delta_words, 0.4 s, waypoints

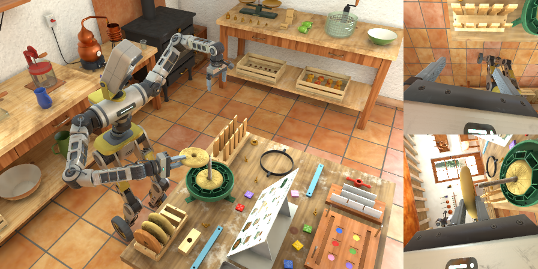R -116 1041 996, 87 18 47, -12 98 -16, 23. L 54 965 1496, 0 100 0, -68 0 -73, 110. Base. Camera 1358, -2 67 75, 100 3 0

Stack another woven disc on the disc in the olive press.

R right 70 down 35 away 52 tipaway 9 cw 1 tipright 7 close 23 L right 0 B500500500
